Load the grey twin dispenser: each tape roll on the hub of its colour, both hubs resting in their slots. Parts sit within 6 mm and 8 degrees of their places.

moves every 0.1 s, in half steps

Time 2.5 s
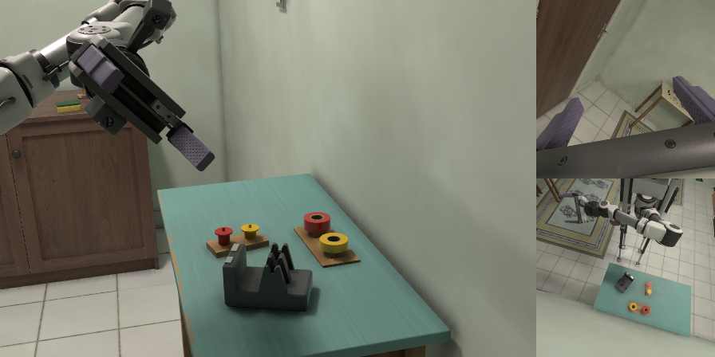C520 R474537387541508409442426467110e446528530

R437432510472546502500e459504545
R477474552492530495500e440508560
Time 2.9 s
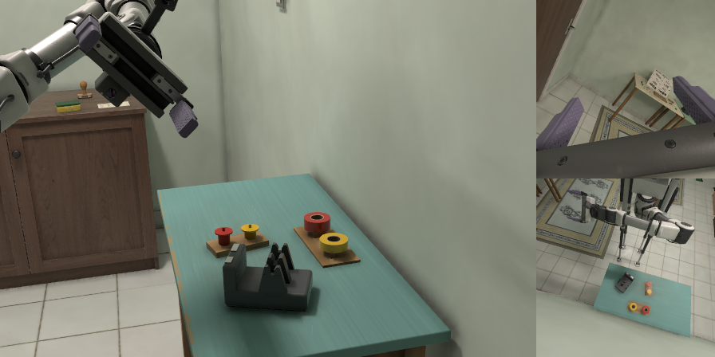C520 R472535400527504404434428478110e434528541

R577556633525482480500
R571562640527478482500
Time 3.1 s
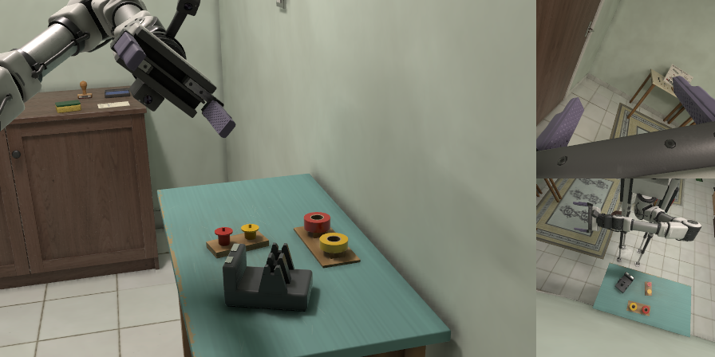C520 R478539410532509406432433471110e423530548

R562568646531476486500e385500548
R550574651533476490500e384500538
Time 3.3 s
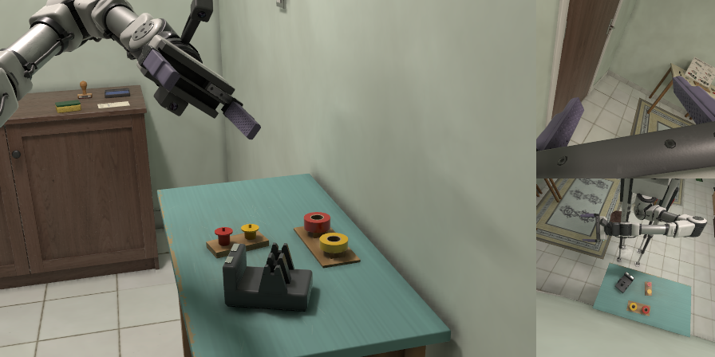C520 R485548429542519411431442455110e412530553

R540576658536476494500e384500530
R528578661536476496500e383496520
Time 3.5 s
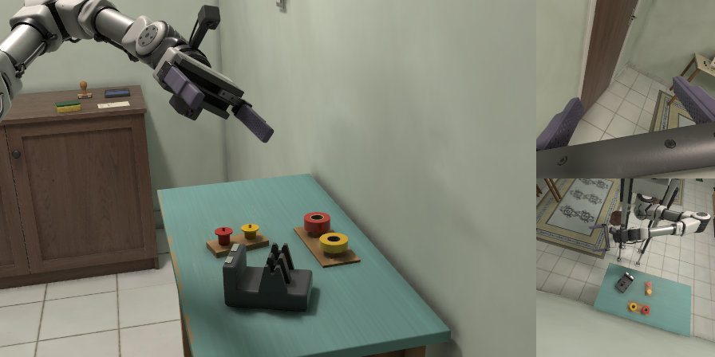C520 R489556445550528418435450443110e400530557

R517578663536474500500e384498511
R505578664536472504500e386498503
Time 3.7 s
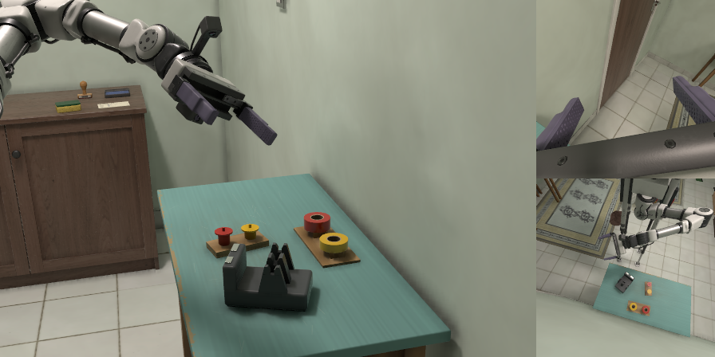C520 R490564462557538427440458432110e388531558

R492576663534472506500e391498495
R480574660533474508500e395496489
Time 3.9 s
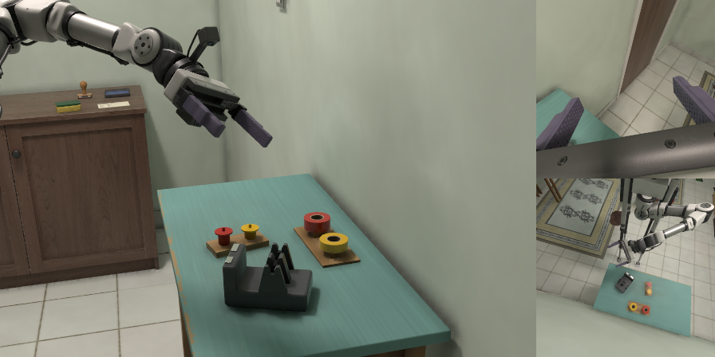C520 R489572478563547438448465422110e377531558

R470570654533474510500e403496482
R462566649531474512500e408496478
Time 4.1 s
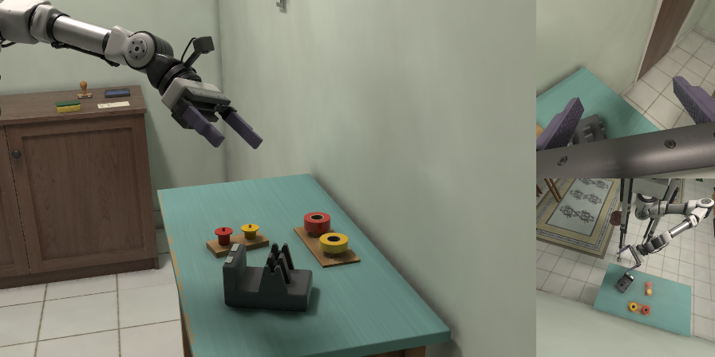C520 R487577490565553446455471416110e366531557

R453562641529474514500e416494473
R446556632527476514500e422494471
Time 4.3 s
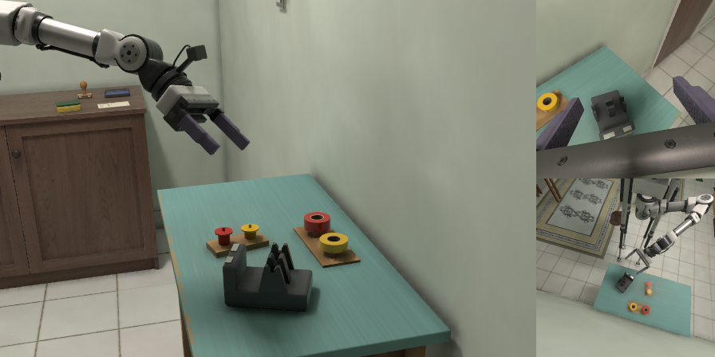C520 R481585508567563461466479408110e357532554

R444550620525476514500e430496470
R441546610521478515500e438496470
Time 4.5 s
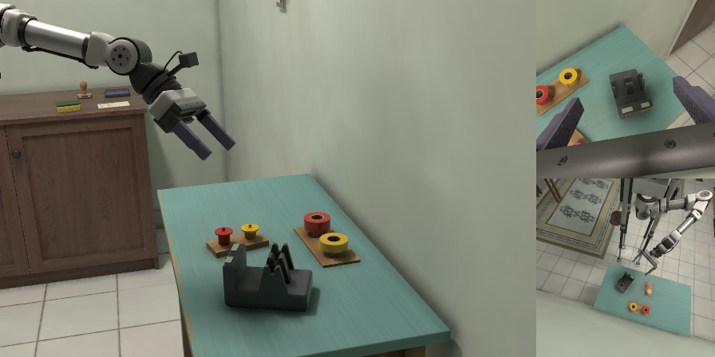C520 R475590520567569472475486404110e350532551

R440542600519480515500e444498472
R442536588517482515500e450498473
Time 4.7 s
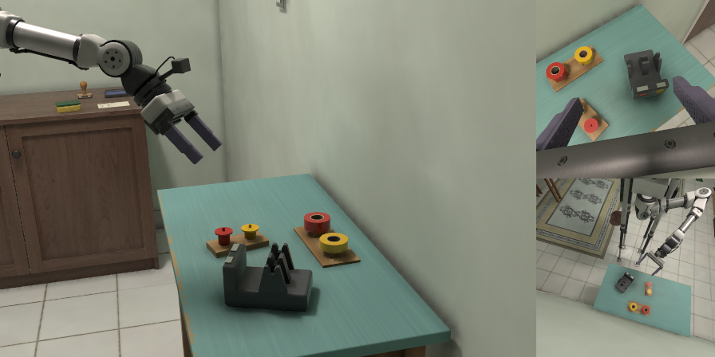C520 R470593528565573479480489403110e343532548

R445530576515482513500e456498475
R448524565513484511500e462494474
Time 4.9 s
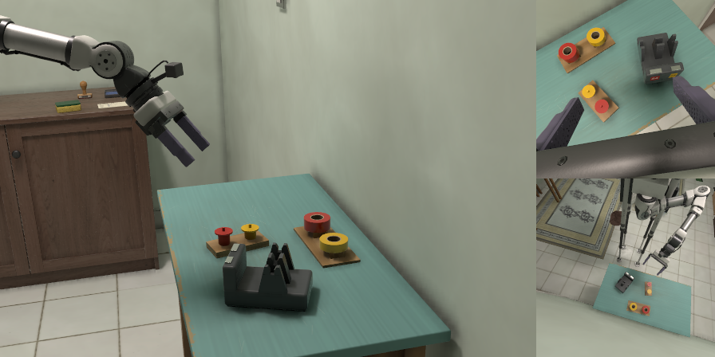C520 R463597538563577488488495401110e339532546

R455522553511486509500e469496478
R463518542508490507500e479500483
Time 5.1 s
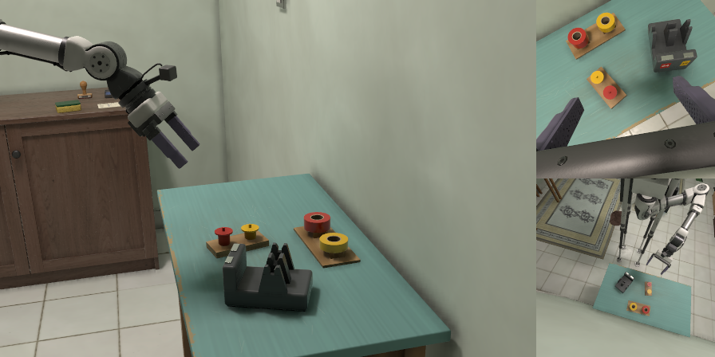C520 R458599543561579494493498400110e335532543

R472512530506492506500e483500487
R479508521504494504500
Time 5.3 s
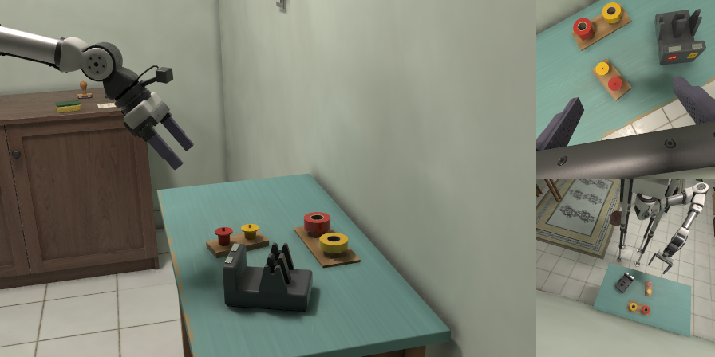C520 R456600545559580497495500400110e333532542

R489504511
R496502504500500502500
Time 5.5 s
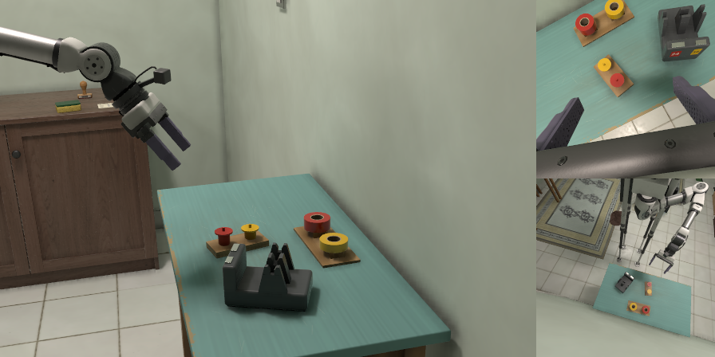C520 R455600546559581498496500400110e332532541

hold
hold
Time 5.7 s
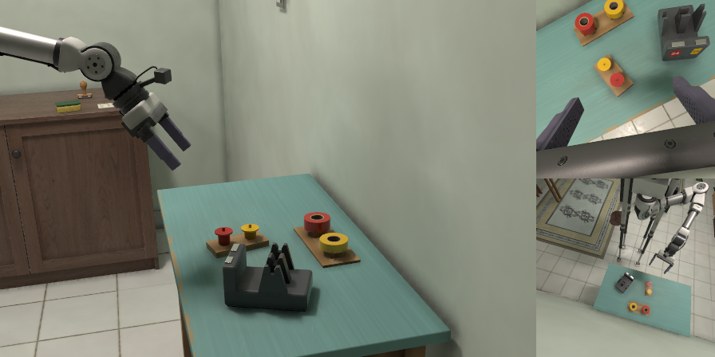C520 R455600546559581498496500400110e333532541

hold
R521508519500496500460
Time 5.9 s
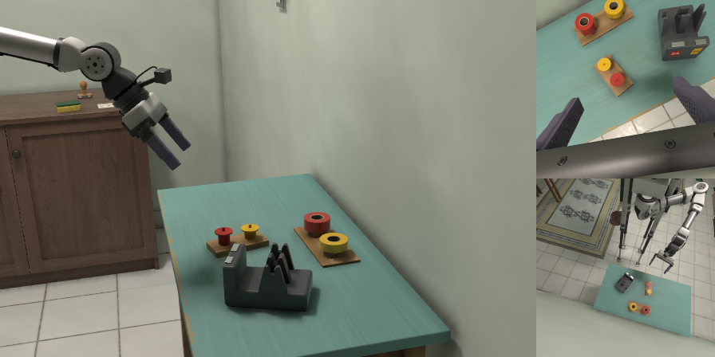C520 R455600546559581498496500400110e333532541

R542518537500490500460
R553536543500478500460e555518543
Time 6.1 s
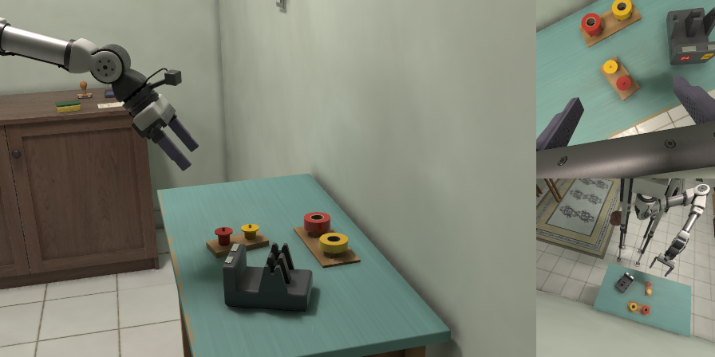C520 R460603551558581500500500400110e337531544

R548552537500468500500e555526543
R533566520500462500500e550526537
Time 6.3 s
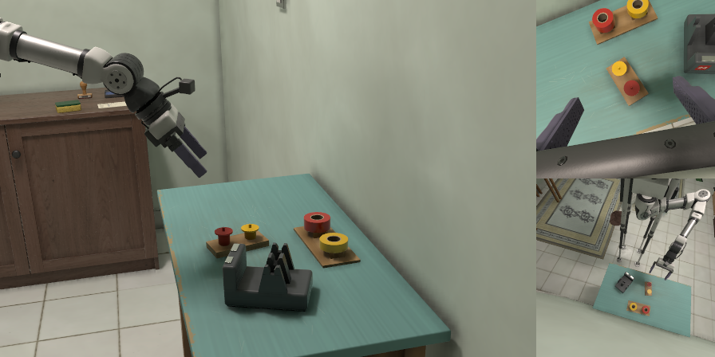C520 R464607554558581505509500400110e343535549

R520572503500462500500e544532531
R507574488500462500500e530560530
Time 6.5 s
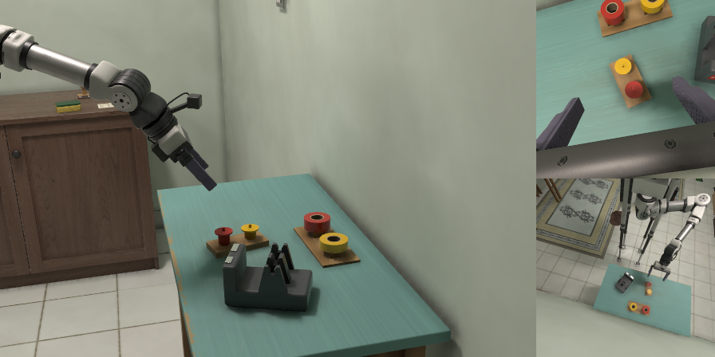C520 R466616554557581515526500403102e347537552

R503570482500462500500e526578528
R503558486500466500460
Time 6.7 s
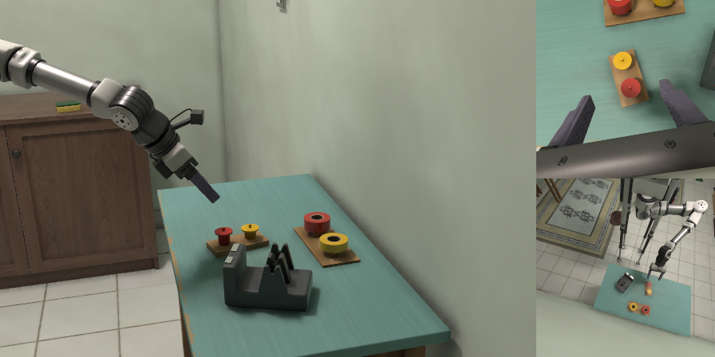C520 R466621553555581521535500406080e350545555

R505548492500474500460
R504526498500484500460
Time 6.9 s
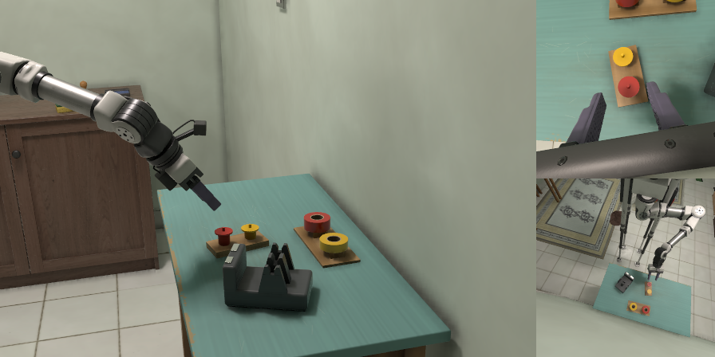C520 R467627552552581527545500411044e352552557

R502510498500494500473
R500500500
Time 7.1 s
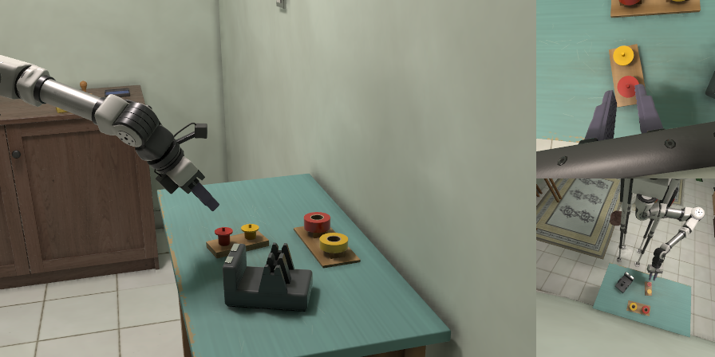C520 R467627552552581528547500412024e353554558

hold
hold
R508524505
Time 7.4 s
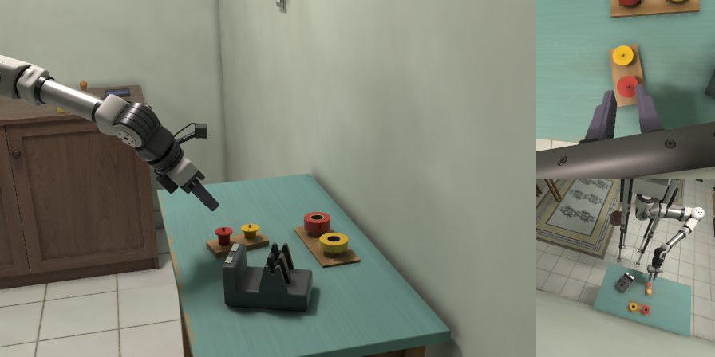C520 R467628552552581527547500411024e353554558

R517546511500500502500
R525560512
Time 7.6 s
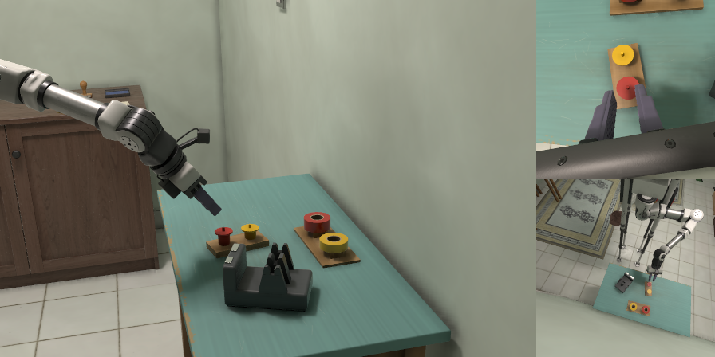C520 R469632553552581527547500411024e355557559

R529556514
R523544511
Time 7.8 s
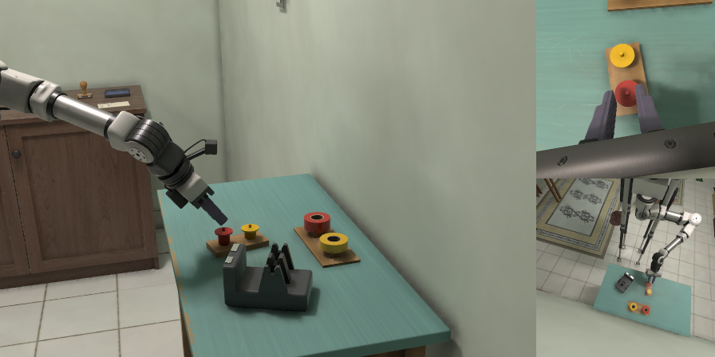C520 R472638554551581527546500411024e358562560

R515528509e516516505
R508512505
